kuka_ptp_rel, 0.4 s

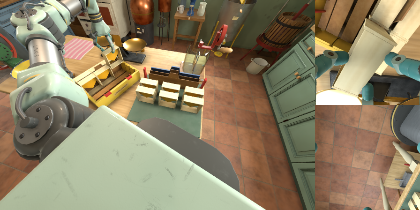R joints 130 87 -96 119 -145 164 52, 291 -459 1138, 0 0 -100, 0 100 0, 142, tips 0 -82 147, 71 41 147, -71 41 147. L joints 103 69 -102 56 -123 113 93, 461 642 1012, 0 0 -100, -80 60 0, 55, tips 0 35 146, 32 -19 147, -30 -17 146. Torso joints 382. Base. Head 32 59. Camera 82 37 1401, 43 27 -86, 53 -85 0

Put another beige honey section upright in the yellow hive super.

R: PTP_REL {A1 -0.03, A2 -0.03, A3 0.01, A4 -0.02, A5 0.05, A6 -0.06, A7 0.07}
L: PTP_REL {A1 -6.18, A2 1.30, A3 1.92, A4 4.29, A5 1.71, A6 -7.35, A7 6.57}
L: GRIP(40.8)
